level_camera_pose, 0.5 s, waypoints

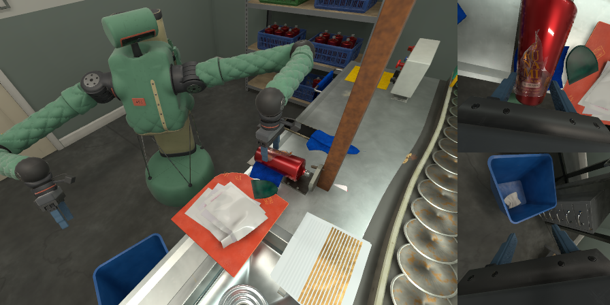R -629 701 387, 30 84 -45, 47 -54 -70, 70. L 120 584 575, 7 100 -5, -63 1 -78, 67. Camera 1441, -4 71 70, 100 6 0
R343675347530584455547446430070 L530646394507600495437501422067

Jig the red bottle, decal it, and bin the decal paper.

R343675346531583454547445431070 L532637391507600494438500422047
